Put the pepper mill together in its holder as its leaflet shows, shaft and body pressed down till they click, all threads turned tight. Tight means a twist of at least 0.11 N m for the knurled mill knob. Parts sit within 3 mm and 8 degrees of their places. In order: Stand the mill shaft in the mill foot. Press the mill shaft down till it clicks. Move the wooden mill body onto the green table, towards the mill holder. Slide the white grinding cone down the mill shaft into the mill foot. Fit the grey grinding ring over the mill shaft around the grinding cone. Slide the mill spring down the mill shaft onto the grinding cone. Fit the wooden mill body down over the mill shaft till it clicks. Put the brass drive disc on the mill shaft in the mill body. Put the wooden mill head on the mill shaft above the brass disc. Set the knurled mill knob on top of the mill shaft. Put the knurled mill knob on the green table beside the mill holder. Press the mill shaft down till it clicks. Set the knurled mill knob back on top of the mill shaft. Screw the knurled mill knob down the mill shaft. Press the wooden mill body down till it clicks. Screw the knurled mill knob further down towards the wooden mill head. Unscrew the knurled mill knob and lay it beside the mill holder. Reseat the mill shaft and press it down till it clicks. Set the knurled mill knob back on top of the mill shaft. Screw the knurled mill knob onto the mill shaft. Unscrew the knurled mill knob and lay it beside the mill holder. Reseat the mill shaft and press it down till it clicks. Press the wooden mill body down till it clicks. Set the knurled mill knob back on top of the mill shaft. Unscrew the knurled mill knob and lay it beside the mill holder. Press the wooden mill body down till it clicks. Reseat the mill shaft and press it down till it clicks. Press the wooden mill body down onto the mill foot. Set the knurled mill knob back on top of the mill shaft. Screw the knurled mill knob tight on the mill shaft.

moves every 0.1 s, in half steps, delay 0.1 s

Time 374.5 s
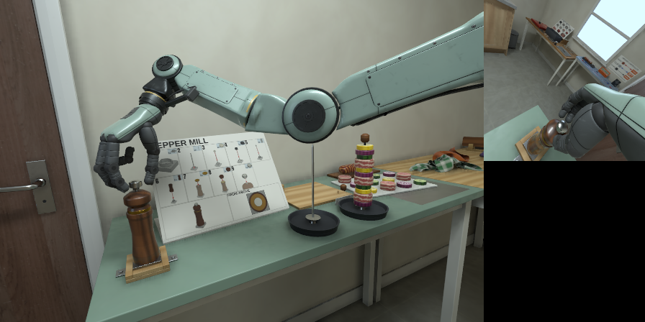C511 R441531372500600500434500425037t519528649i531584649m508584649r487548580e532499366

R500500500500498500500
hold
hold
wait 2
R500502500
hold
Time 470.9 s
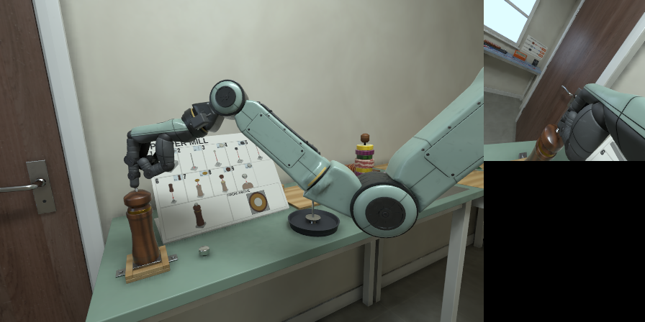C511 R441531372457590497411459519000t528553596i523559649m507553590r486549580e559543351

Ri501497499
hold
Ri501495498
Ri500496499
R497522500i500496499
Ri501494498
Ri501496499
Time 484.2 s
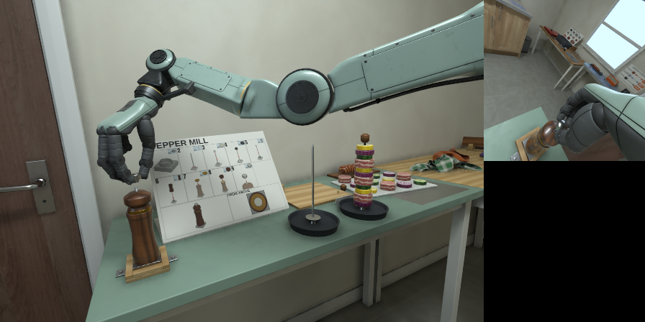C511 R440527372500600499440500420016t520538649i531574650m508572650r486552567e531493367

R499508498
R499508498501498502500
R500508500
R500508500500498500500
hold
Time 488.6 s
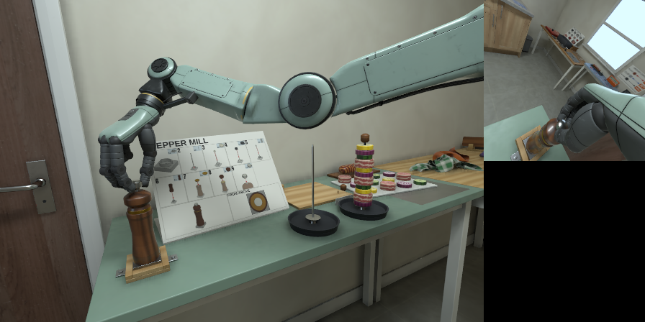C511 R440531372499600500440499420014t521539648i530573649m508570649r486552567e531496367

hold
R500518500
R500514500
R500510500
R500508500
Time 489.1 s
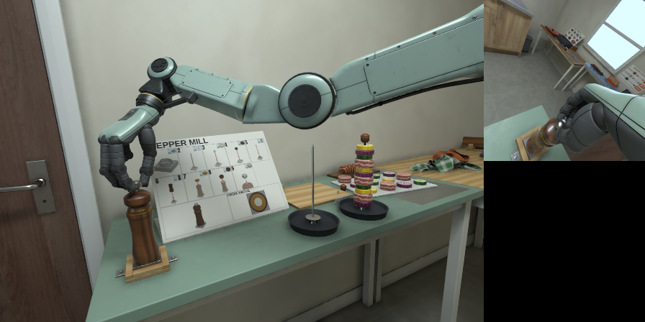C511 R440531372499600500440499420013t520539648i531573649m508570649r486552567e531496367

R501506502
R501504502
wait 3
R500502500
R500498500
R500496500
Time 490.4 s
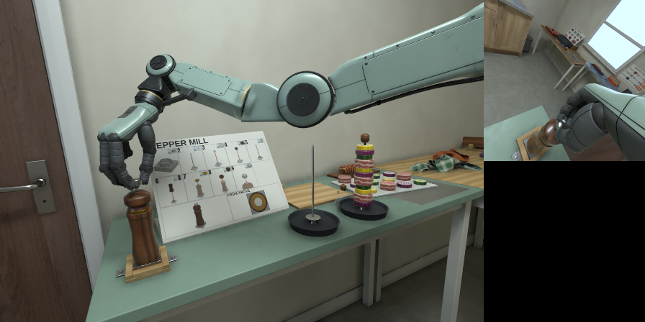C511 R440530372500600500440500420014t520538649i531573650m508570649r486552567e531495367

hold
hold
R501500502500520500500
R501500502500540500500
R502502499500552500500t503526491i497485495m499490496
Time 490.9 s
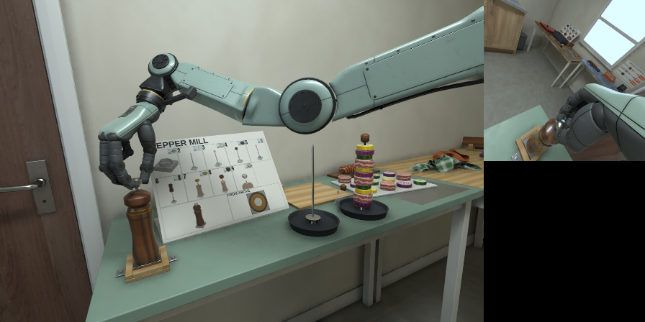C511 R440530372500600500428500430014t520538649i531573650m509571649r486552567e533502366

R502502499500560500500t503530489i496483494m499488495
R502502499502566499500t504533487i496482493m499486494
R502502499502570499500t504534485i496481492m499485493
R502502499500566500500m499486493
R502502499500554500500t504534486
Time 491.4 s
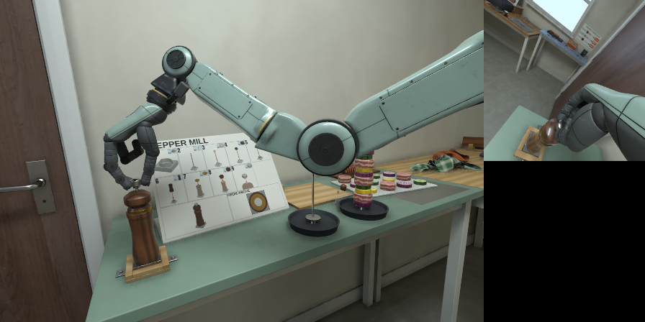C511 R441530372499600499401499486014t520539648i530573650m508570649r486552567e539519358

R500506500502534499500
R500510500
R500512500502502499500
R500516500
R500518500
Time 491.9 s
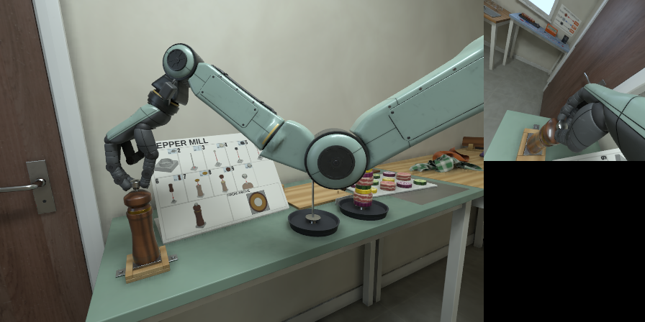C511 R441531372499600500400499502013t520539648i530573650m508569649r486552567e540522355

R500522500
hold
hold
R500518503
R500512503
R500510500500512497500
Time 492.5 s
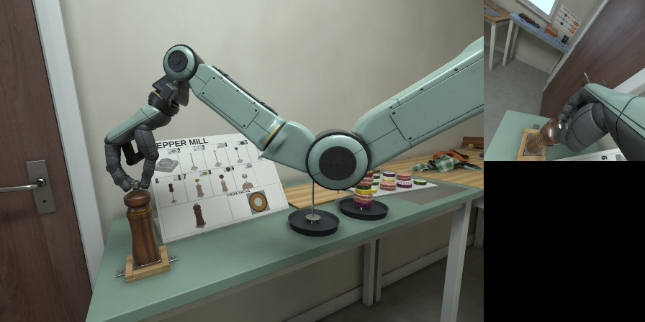C511 R441531372499600500400499501013t521539648i530573649m508569648r486552567e540522355

R500512500500532497500t502534486m500488495
R502512499500554497500
R502512499500572497500
R500512497500580497500
R500512497500582497500
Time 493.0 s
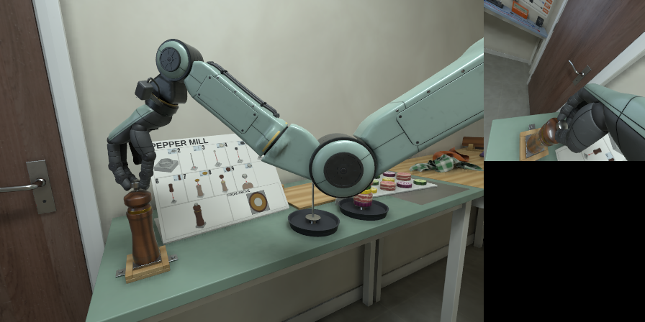C511 R441531372499600499408499540014t519539648i530573649m508570649r486552567e539524348

R500512497502582496500
R500512497502582496500
R500512497502578496500
R499512498502572496500
R499512498500568497500
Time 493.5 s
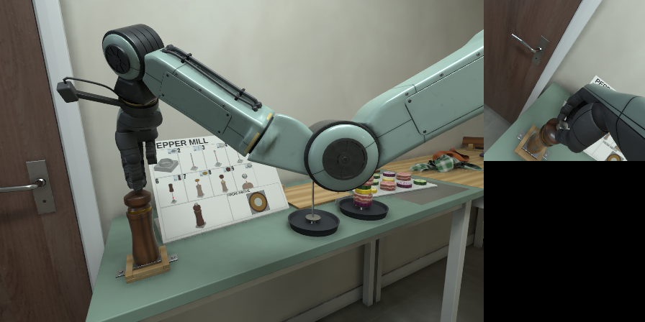C511 R441531372499600500463500593014t519539648i530573649m508570649r486552567e532515338

R500512497500560497500
R500512497500546497500
R502512499499524496500
hold
hold
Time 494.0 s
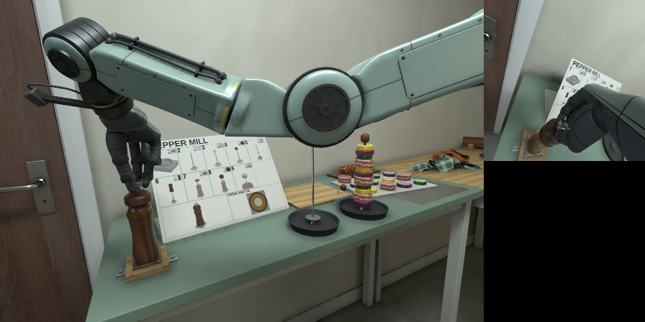C511 R441531372499600501510499599014t519539648i530573649m508570649r486552567e525499335

hold
hold
R499512498499486498500
R496512498499470498500
R497512500499454498500
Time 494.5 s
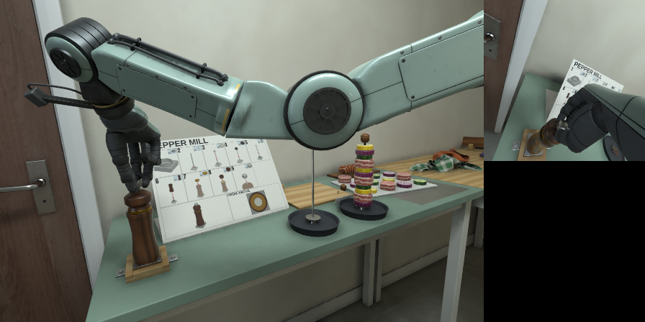C511 R441531371499600501503499600014t519539648i530573649m508570649r486552567e525501335

R500512500499444498500
R502512499499434498500
R500512500499424498500
R501512502500418497500
R501512502500416497500
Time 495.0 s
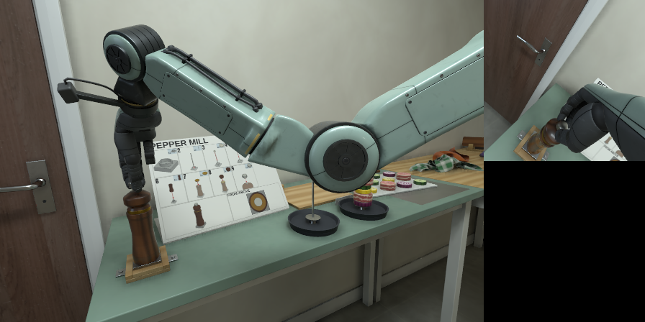C511 R441531372499600501446499584014t519539648i530573649m508570649r486552567e533517338

R500514503499420498500
R498516501496424498500
R500518500497426497500
R501520502499428498500
R501520502499432498500
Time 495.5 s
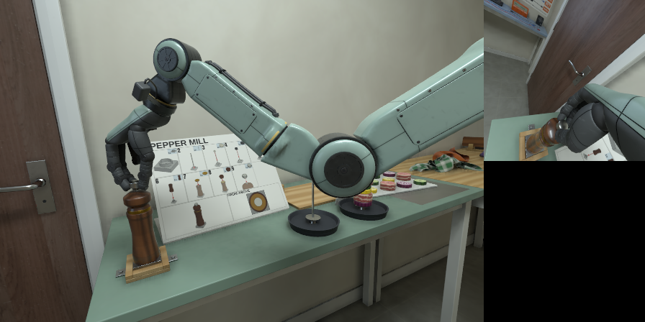C511 R441532372499600501402499520014t519539648i530573649m508570649r486552567e540523351

R498520501497434497500
R498520501497436497500
R500520500497438497500
R500520500497440497500
R500520500497442497500
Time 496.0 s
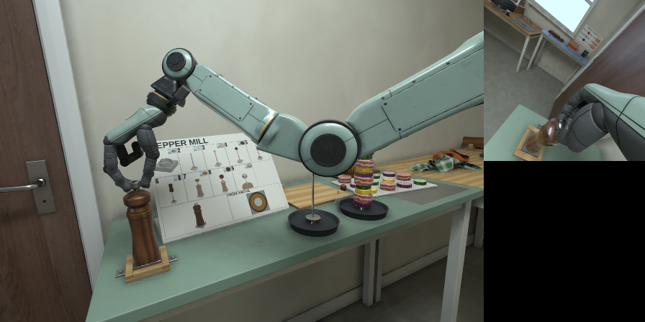C511 R440532372499600501408500462014t519539648i530573649m508570649r486552567e537515361

R500520500499446498500
R500520500499450498500
R500520500499456498500
R500520500499462498500
R500520500500472497500
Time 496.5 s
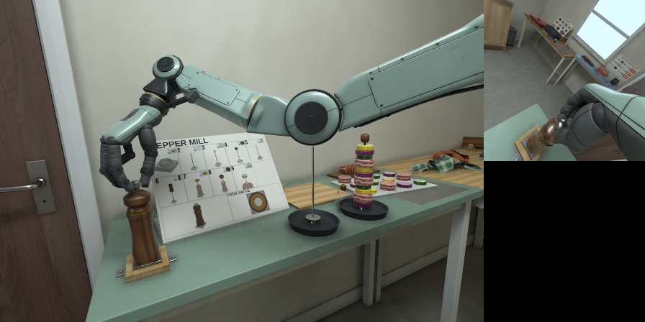C511 R440532372499600500433499426013t519539648i530573649m508570649r486552567e533501366

R501520502500482497500t504534486i498481493
R501520502499488498500
hold
R502520499
hold
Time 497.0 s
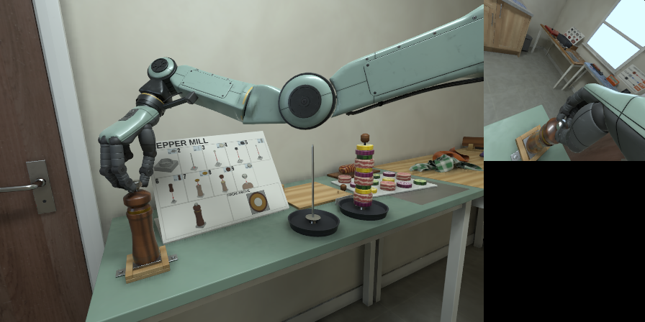C511 R440532372499600500439499420013t519539648i532572649m508570649r486552567e531496367

hold
R502516499
R503514500
R503510500
R503508500t505534486
R502506499
hold
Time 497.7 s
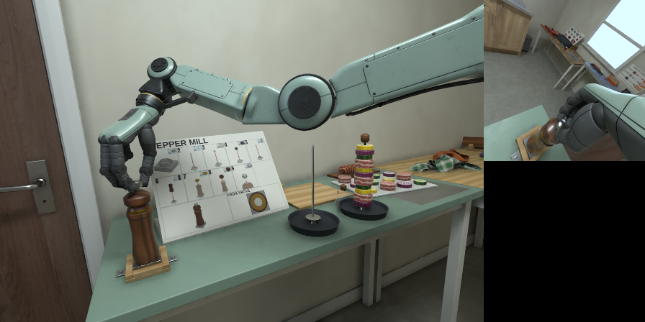C511 R440531372499600500439499420013t519539648i532572649m508570649r486552567e531496367

R503506500
hold
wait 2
R501504502
hold
hold
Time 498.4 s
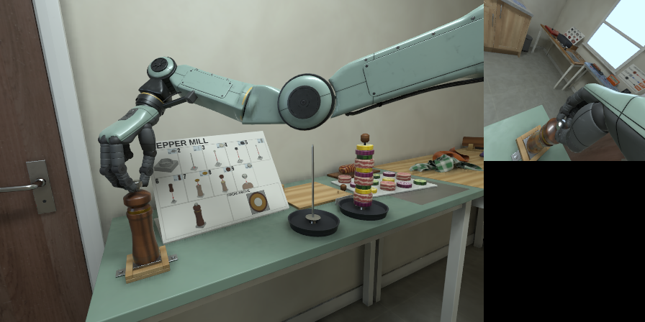C511 R440531372499600500439500420013t519539648i532572649m508570649r486552567e531496367

Rt506534486i495480493
hold
hold
R501502502
R501500502
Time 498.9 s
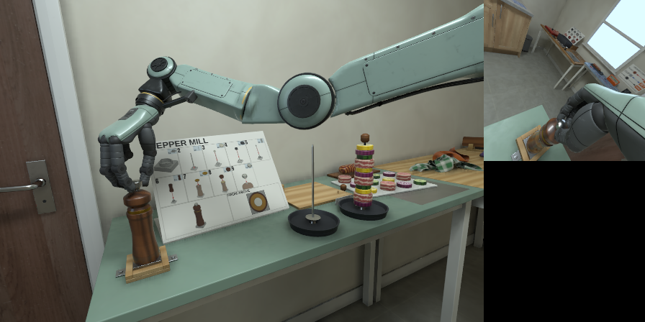C511 R440531372499600500439500420014t521539648i530573650m508570649r486552567e531496367

R501496502
R501494502
R500492500
R500494500
hold
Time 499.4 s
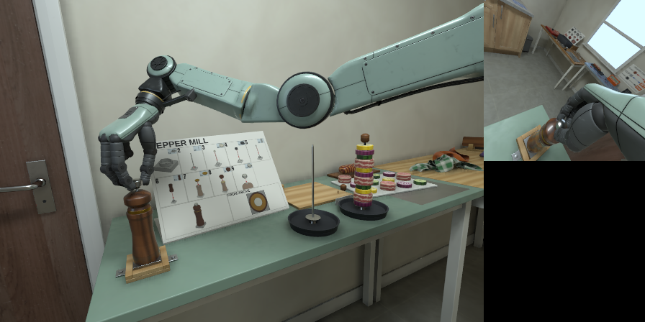C511 R440530372500600500440500420013t522539648i530574651m508570649r486552567e531495367

hold
hold
R500498500t502533486i497478491
R500496500
R503496500
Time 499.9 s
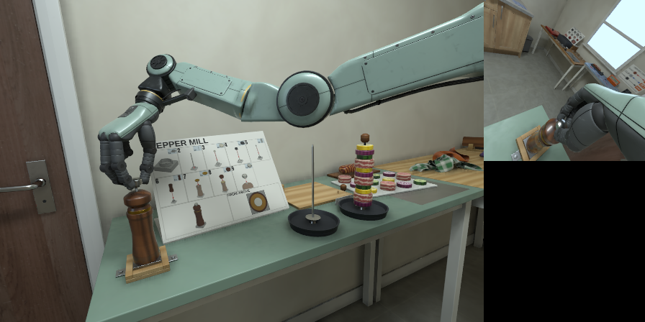C511 R440530372500600500440500420013t522539648i531574650m508570649r486552567e531495367

R504500502
hold
hold
hold
R499498496
R496498493
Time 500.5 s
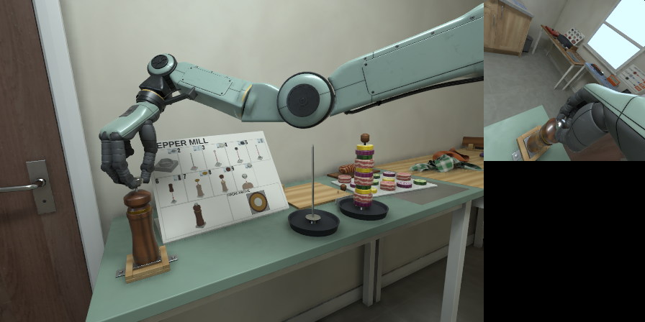C511 R441530373500600500440500420013t521539648i531573650m508570649r486552567e531495367

hold
hold
hold
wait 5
R500492500t502531488i496481493m499489496
R498486501t500524491i497484494m499492497
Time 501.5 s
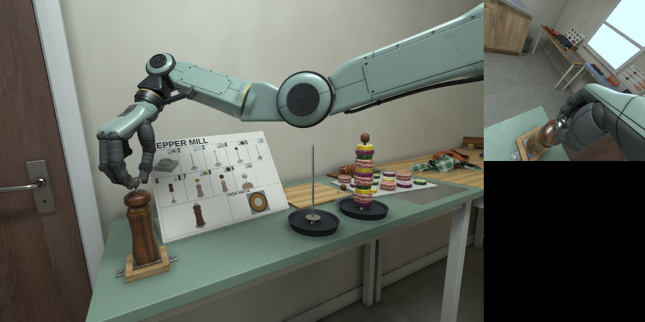C511 R440529372500600500440500420013t521539648i531573650m508570649r486552567e531495367

R494484505t500520493i497486495m500494498
R491488508t501517495i497487496m500494498
R492492507t502515496i497488496m500495498
Rt502513496i498490496
Rt502513496i498490497m500496498
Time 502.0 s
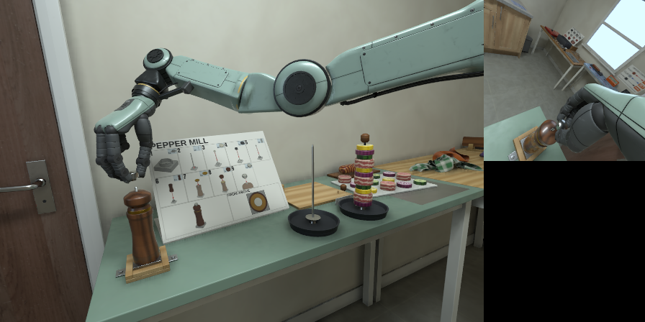C511 R439526373500600500440500420015t519538649i530573650m508571650r486552567e530490368

Rt502512496i498491497
Rt502512497
Ri499492497m500497498
Rt501511497
Rm500497499
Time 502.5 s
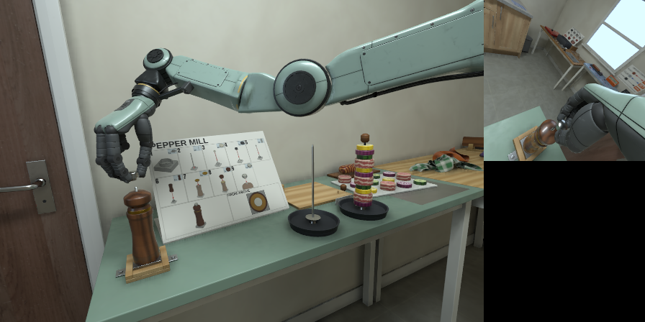C511 R439526373500600500440500420015t520538649i531573650m508571650r486552567e530490368

hold
hold
R504502499i498492498
R507504496
R507508496
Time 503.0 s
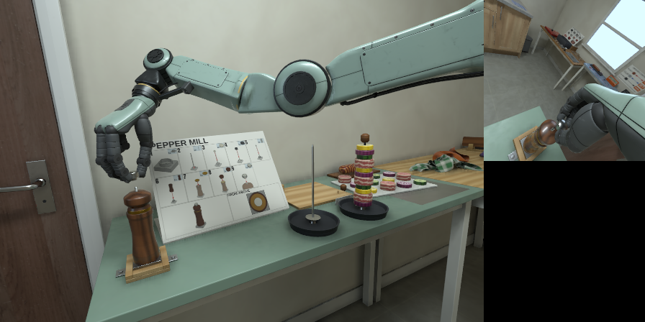C511 R439526373500600500440500420015t519538649i531573650m508571650r486552567e530491368

R507510496
R504510499
R502510499
hold
R500502500
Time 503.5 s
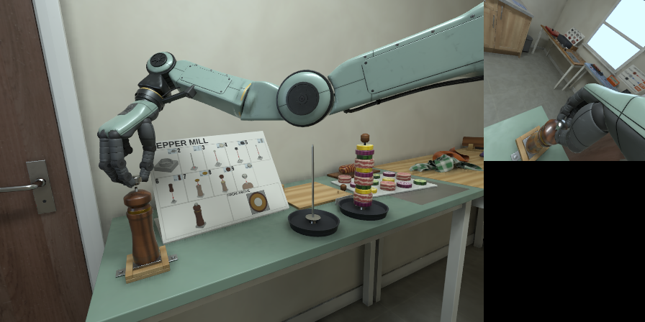C511 R441529372500600500440500420015t519538648i531574650m508571650r486552567e531495367

Rt502510497
hold
hold
hold
hold
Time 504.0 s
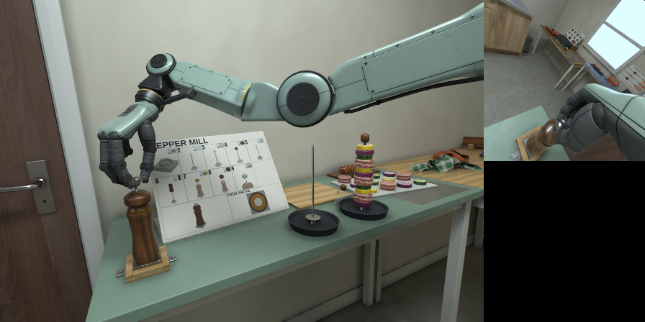C511 R440529372500600500440500420015t520538648i531573650m508571650r486552567e531495367

R500500500
R499502498
hold
R500502500
hold
R500500500
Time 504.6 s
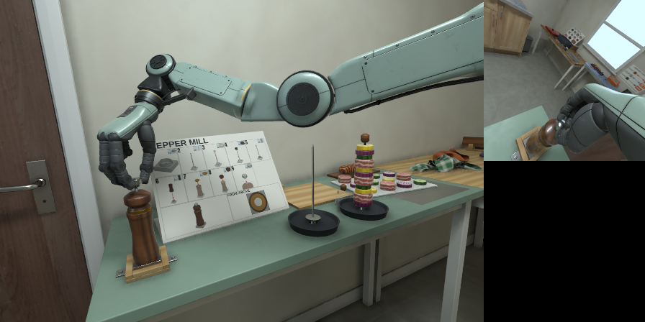C511 R440530372500600500440500420015t520538648i531573650m508571650r486552567e531495367

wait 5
R499500498
R499502498
hold
R502502499
hold
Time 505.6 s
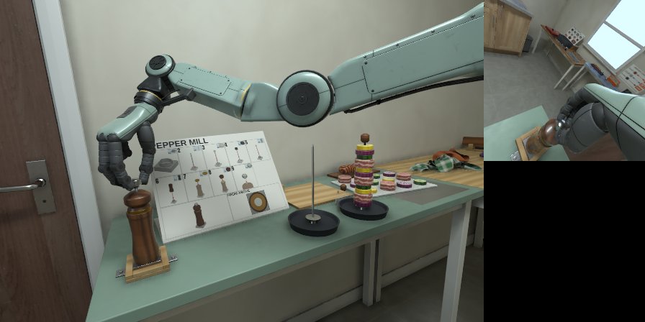C511 R440530372500600500440500420015t520538648i531573650m508571650r486552567e531495367

R500502500
hold
hold
hold
Rt500505499i499496499m500498499
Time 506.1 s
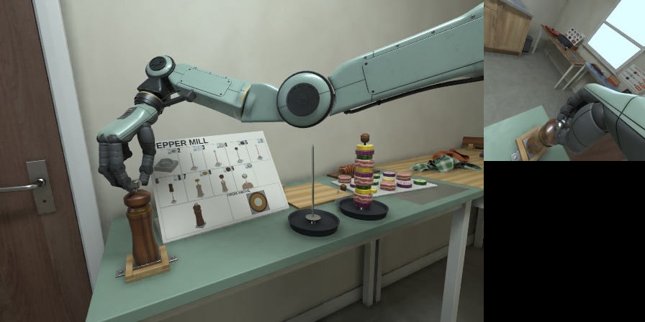C511 R440531372500600500440500420015t520538648i531573650m508571650r486552567e531495367

Rt500499500i500499500m500499500
Ri500501500m500501500
hold
Rt500500499i500501500m500502500
Rt500499500i500501500m500502500
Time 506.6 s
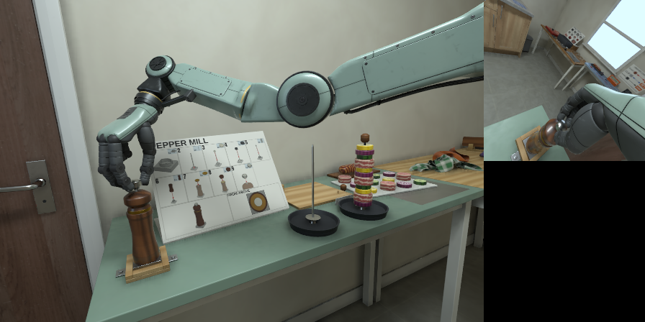C511 R440531372500600500440500420019t520536648i531575650m508572650r486552567e531495367

Rt500495500i500505500m500506500r500500501
Rt500494500i499507499m500510499r500498506
Ri500505499m500507499r500497508
Rt500499500i500502500m500503500r500497508
Rt500501500r500499506
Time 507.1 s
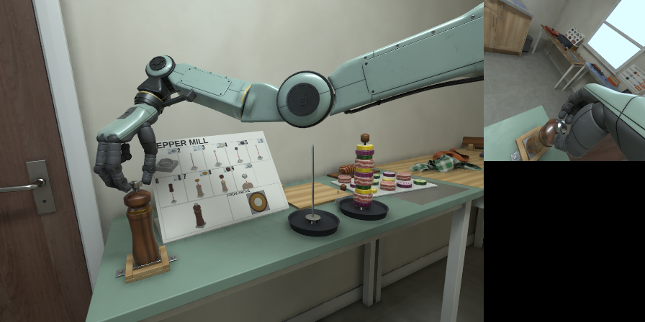C511 R440531372500600500440500420032t520530648i531581650m508581649r486549574e531495367

Ri500499500r500500504
Rr500500503
hold
hold
R501488502t500496500i500505500m500504500
R501476502t500492500i500508500m500508500
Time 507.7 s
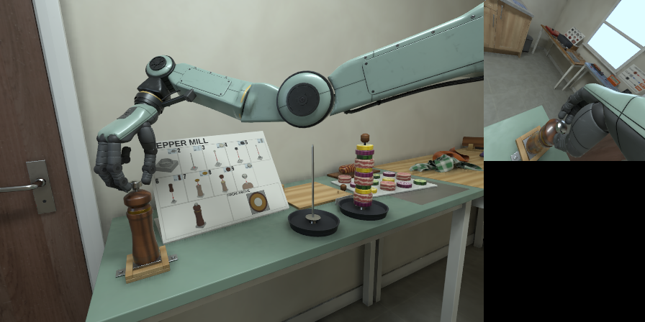C511 R440530372500600500440500420031t520531648i531581650m508581650r486548579e531495367

R503470503t500489500i500511500m500511500
R505474509t500489500i500511500m500511500
R508482519t500489500i500511500m500511500
R512492529i500507500m500507500
R516498534
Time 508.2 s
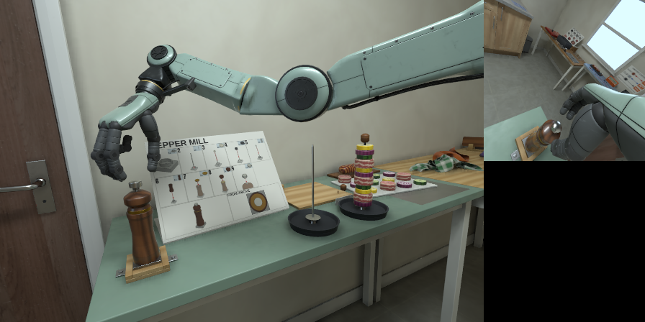C511 R442524375500600500440500420062t520516648i531597650m508597650r486548579e531492370

R515502532
R512506524
R506506510
R501506504
hold
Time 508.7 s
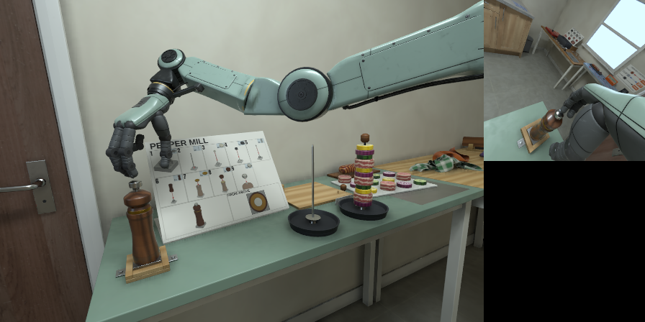C511 R444525381500600500440500420066t520513648i531599650m508599650r486548579e533492372

R500502500
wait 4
R500502500
R500504500
R500504500
R500504500
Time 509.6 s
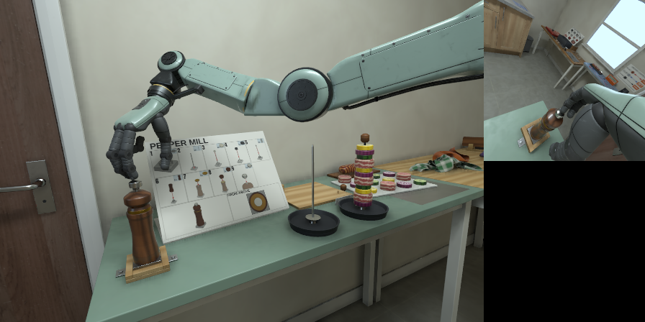C511 R444526381500600500440500420066t520513648i531599650m508599650r486548579e533493372

hold
hold
R500504500
hold
hold
hold
hold
R500506500i500500501
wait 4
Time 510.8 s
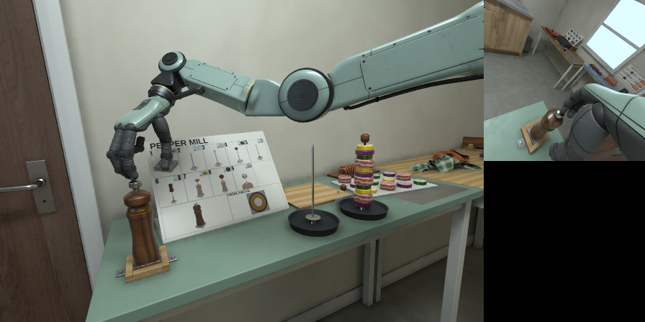C511 R444526381499600499440499420066t520513648i531598651m508599650r486548579e533493373

R500504500
Ri500501500
R500500500
R500498500i501501499
R500494500
R499490498
R498490494i499500500
R497492487
